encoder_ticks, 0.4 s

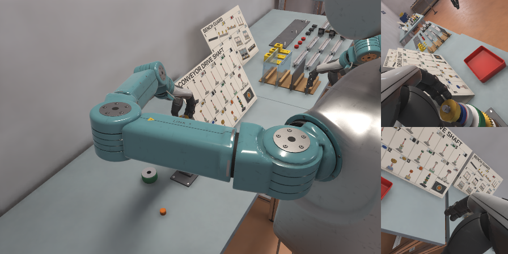R joints 52 86 -60 134 47 -60 59, 404 -338 213, 0 0 -100, 100 0 0, 96, tips 15 -12 123, 21 106 124, 4 106 125. L joints 99 45 -102 90 110 -48 -30, 531 162 244, 0 1 -100, -39 92 1, 39, tips 15 -20 124, 24 -74 125, 6 -74 125. Torso joints 352. Base. Camera -194 554 844, 69 -39 -61, -54 -84 -6
2636,3030,1366,3578,2586,1369,2718,96,15,-12,123,21,106,124,4,106,125,3178,2559,891,3070,3300,1500,1704,39,15,-20,124,24,-74,125,6,-74,125,352,0,0,2048

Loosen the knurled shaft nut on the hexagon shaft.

2637,3030,1366,3578,2586,1369,2718,96,15,-12,123,21,106,124,4,106,125,3083,2409,1044,2767,3447,1134,1135,28,15,-24,124,24,-67,125,6,-67,125,352,0,0,2048
